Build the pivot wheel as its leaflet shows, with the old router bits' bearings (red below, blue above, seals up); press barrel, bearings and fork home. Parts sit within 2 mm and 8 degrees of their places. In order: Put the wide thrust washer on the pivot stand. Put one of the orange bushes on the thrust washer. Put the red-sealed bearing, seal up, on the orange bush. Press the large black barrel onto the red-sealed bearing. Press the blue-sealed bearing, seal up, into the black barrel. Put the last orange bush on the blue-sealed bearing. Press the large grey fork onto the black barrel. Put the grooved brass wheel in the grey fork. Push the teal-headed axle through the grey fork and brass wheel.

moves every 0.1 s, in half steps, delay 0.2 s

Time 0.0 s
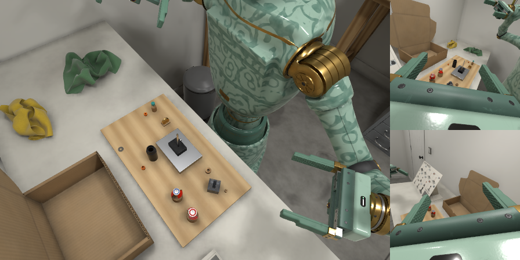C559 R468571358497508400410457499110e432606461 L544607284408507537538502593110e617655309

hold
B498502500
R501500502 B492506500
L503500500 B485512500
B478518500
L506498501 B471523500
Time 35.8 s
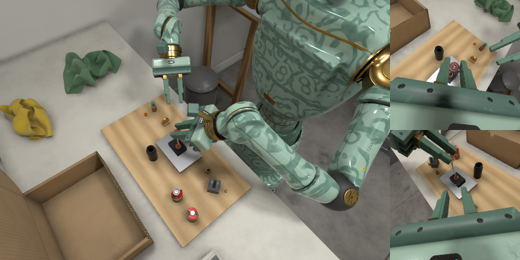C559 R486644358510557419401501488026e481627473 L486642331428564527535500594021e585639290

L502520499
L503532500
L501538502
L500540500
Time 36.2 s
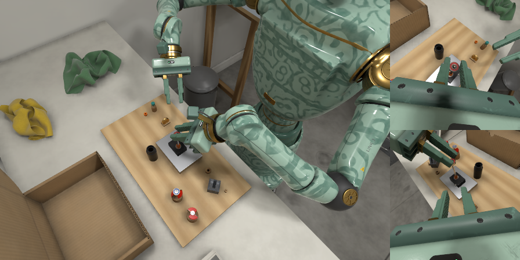C559 R486644358510557419401501488026e481627473 L486647331428564527535500594021e586641291

L500538500
L501534502
L501526502
L500516500
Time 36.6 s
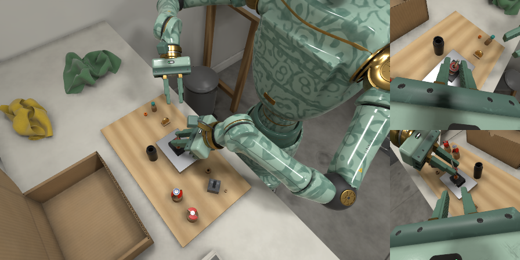C559 R486644358510557419401501488026e481627473 L486655331428564527535500594021e589645292

hold
L501502502
hold
hold
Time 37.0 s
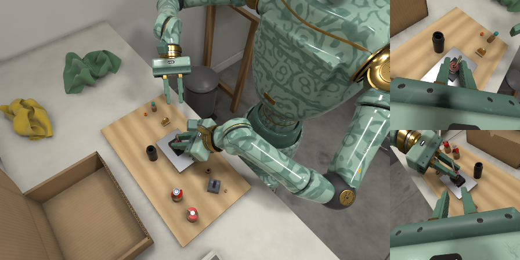C559 R486644358510557419401501488026e481627473 L486658331428564527535500594021e589647293

L503500500
L503502500
L502504499
L502506499
L503508500
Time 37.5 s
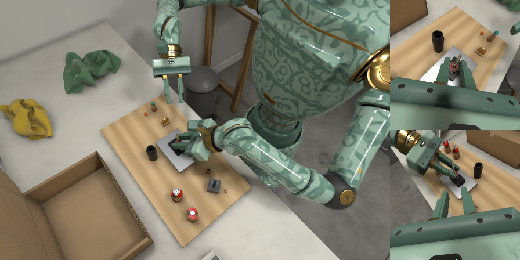C559 R486644358510557419401501488026e481627473 L486658331428564527535500594021e590647293

L501508502
L500504500
hold
hold
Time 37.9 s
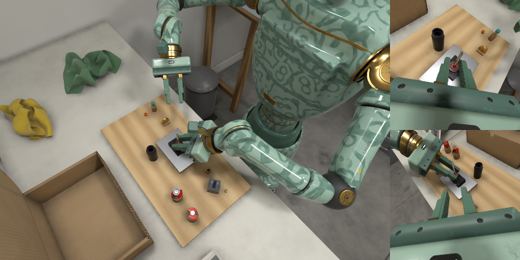C559 R486644358510557419401501488026e481627473 L487660331428564527535500594021e590648293

hold
L500500500500500500513
hold
L501500502
hold
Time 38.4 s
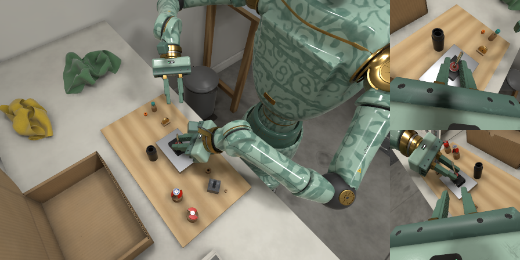C559 R486644358510557419401501488026e481627473 L487660331428564527535500594034e590648293

R494502489500500500516 L513492497
R479510471501498502500 L530480489
R467516450504498502500 L547470482
R457518437504498502500 L558464479503498503500e549496478
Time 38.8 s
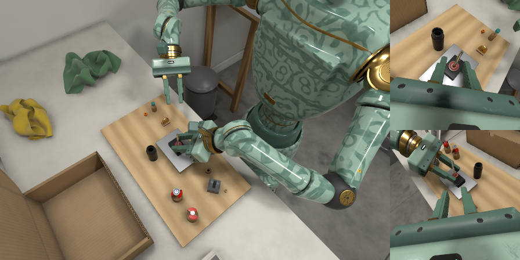C559 R485644356511558419401501488043e481628470 L488659330428564527535500594034e592647291

R453520430503498500500 L566460480502498506500
R451522429504498499500 L573456479503498507500
R454522434506498501500 L572454481503498507500
R462518443 L563460483502498506500
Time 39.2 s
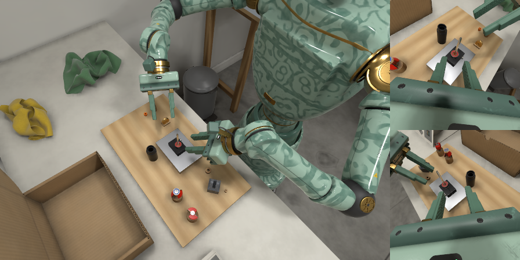C559 R476649343512560421401501485042e479629454 L501651326425561526533500594034e605646286

R474512462 L545472489501498504500
R486502483501502502500 L523486497
hold
hold
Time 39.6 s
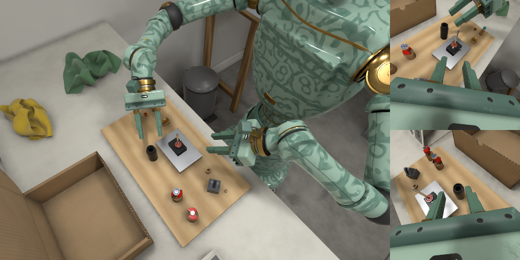C559 R468653332513562423401501484042e479628444 L513644323422558526532500595034e615643283

R501500502
hold
R502502499
R501512489
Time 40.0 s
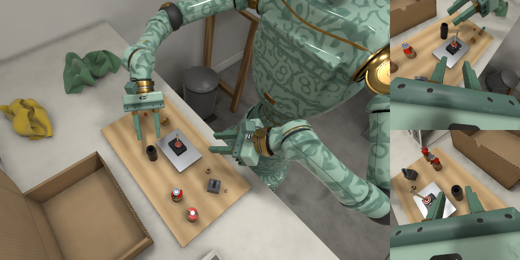C559 R468652332512562423401500485042e479628444 L513643323423558526532500595034e615643283

R504524476
R504528473
R504524476
R503516485
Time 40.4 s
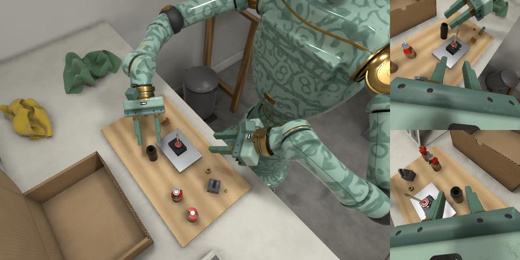C559 R469657328512563423401501485042e480630440 L513644323423558526532500595034e615643283

R501512492
hold
hold
R501498502500500500460
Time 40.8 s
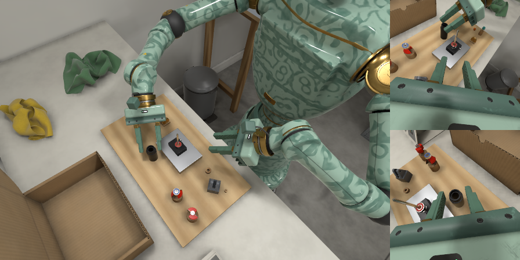C559 R469660326512562423401500485042e481631438 L513643323423558526532500595034e615643283

R501498502500500500460
R503498500500500500460
hold
R500498500
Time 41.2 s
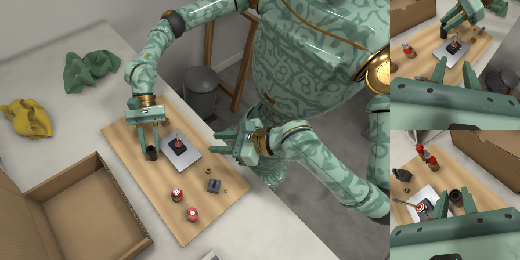C559 R469660326512562423401501485028e481631438 L513643323423558526532500595034e615643283

hold
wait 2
R501500502498500501510
R501500502498500501507
R501498502500500500500
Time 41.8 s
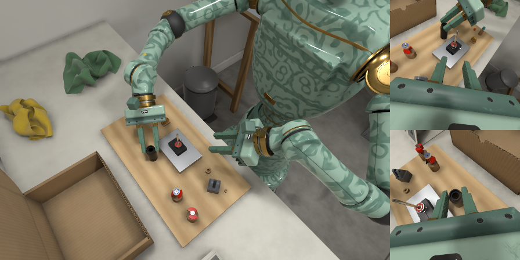C559 R469660326512562423401500485028e481632438 L513643323423558526532500595034e615643283

hold
hold
R500498500
R500496500
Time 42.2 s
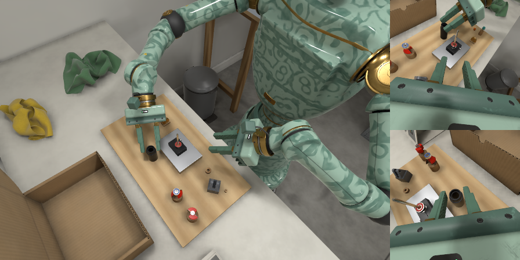C559 R469660326512562423401500485035e481631438 L513643323423558526532500595034e615643283

hold
hold
R501498502500500500465
hold
hold
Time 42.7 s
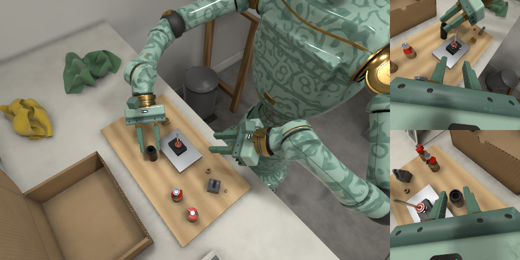C559 R469659326512562423401500485035e481631438 L513643323423558526532500595034e615643283

hold
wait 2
R503480500
R507456502
R514430504
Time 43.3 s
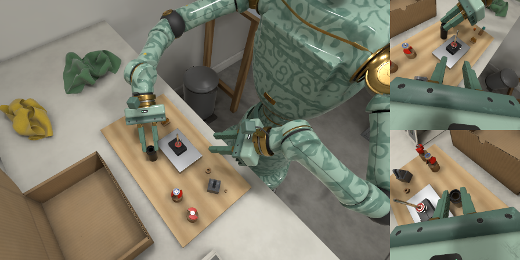C559 R469659326512562423401500485024e481631438 L513643323423558526532500595034e615643283

R523416507
R526406507
R530406509
R544418513
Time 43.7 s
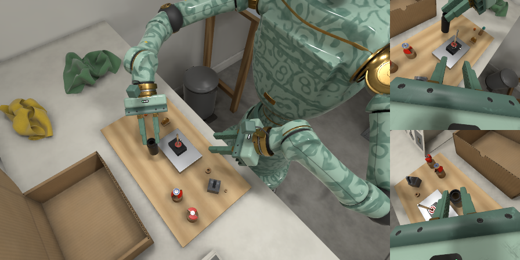C559 R472644327512562423401500485024e478622439 L513643323423558526532500595034e615643283

R559438516
R566470518
R565498517
R542508510
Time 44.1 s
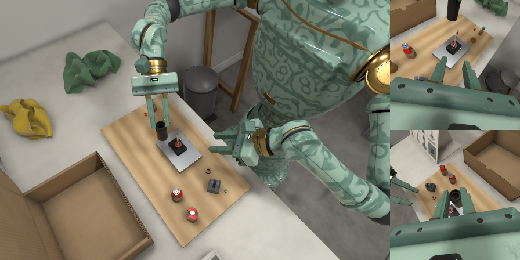C559 R482628329511562423401500485024e477616441 L513643323423558526532500595034e615643283

hold
hold
hold
hold
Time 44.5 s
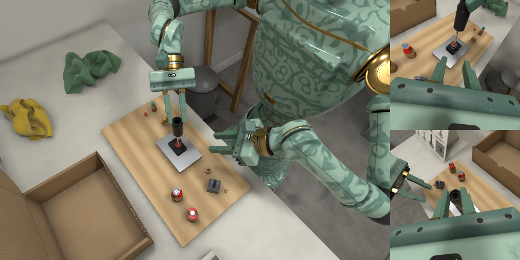C559 R489629331512562423401500485024e477617442 L513643323423558526532500595034e615643283

hold
R500518500
R498536501
R498548501
R500552500
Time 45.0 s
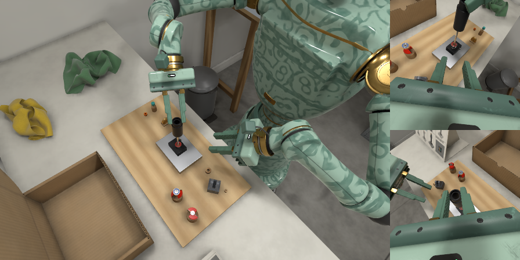C559 R489632331512562423401500485024e477619443 L513643323423558526532500595034e615643283

R500550500
R501540502
R501528502
R501518502
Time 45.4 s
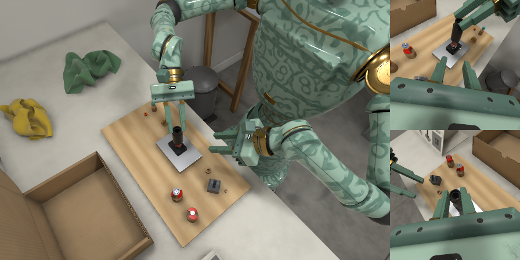C559 R489642331512562423401500485024e478625444 L513643323423558526532500595034e615643283

hold
hold
hold
R500500500
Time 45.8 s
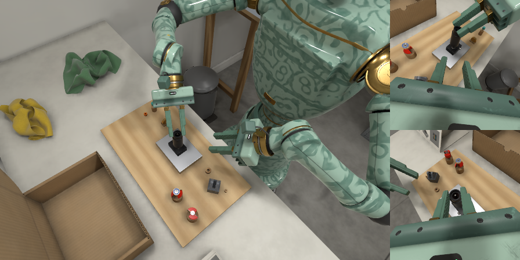C559 R489646331512562423401500485024e478626444 L513643323423558526532500595034e615643283

R500504500
R503506500
R503506500
R500510500
R500514500502500499500
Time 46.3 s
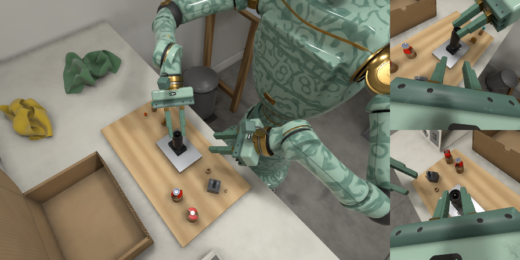C559 R489646331512562423401500485024e478627444 L513643323423558526532500595034e615643283

R500518500504500499500
R502522499
R500528497506500498500
R499532498509500498500
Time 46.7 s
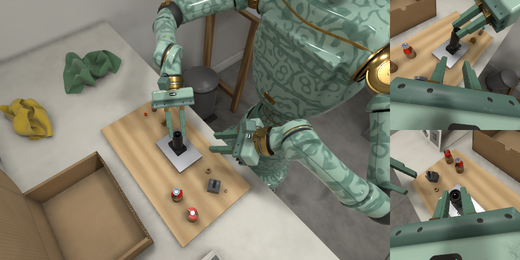C559 R489647331512562422401500485024e479627444 L513643323422558526532500595034e615643283

hold
hold
hold
R500536500
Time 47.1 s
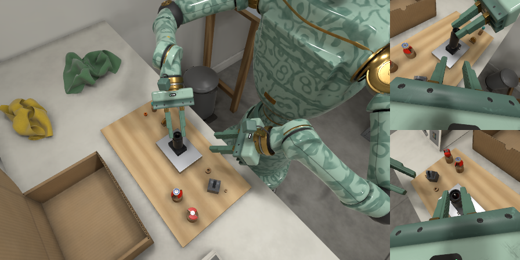C559 R489647331512562423401500484024e479627444 L513643323422558526532500595034e615643283

R499540498509500498500
R499544498510500497500
R499546498513500497500
R500546500
hold
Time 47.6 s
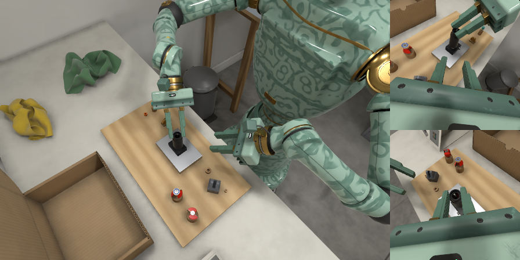C559 R489648331513562423401501484024e479628444 L513643323422558526532500595034e615643283

R500538500
hold
R500538500
R500542500
R501544502
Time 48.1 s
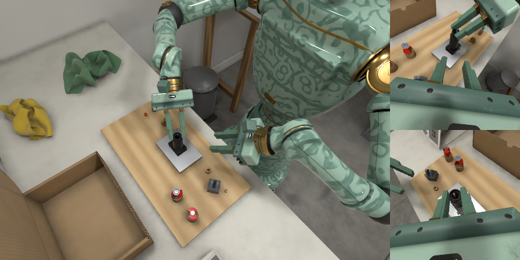C559 R489649331513563423401501484024e479627444 L513643323422558526532500595034e615643283

hold
hold
R500532500509500498500
R500520500504500499500
R501510502503500500500
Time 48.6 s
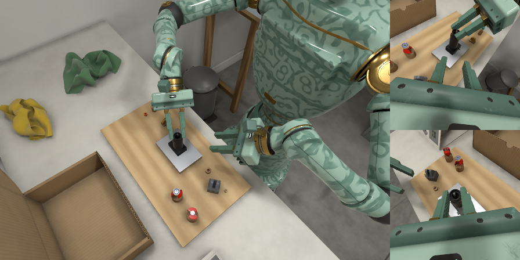C559 R489649331513562423401500484024e479628444 L513643323422558526532500595034e615643283

R503502500501500502500
R502500499
hold
hold
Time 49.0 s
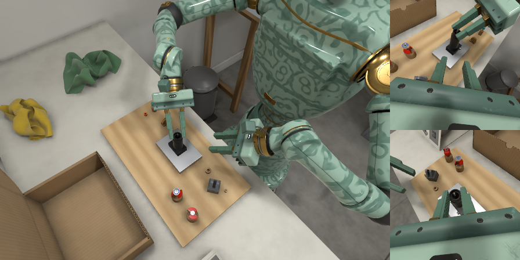C559 R489649331512562423401500484024e479628444 L513643323423558526532500595034e615643283

R501500502 L500500500
R501500502499500498517
hold
hold
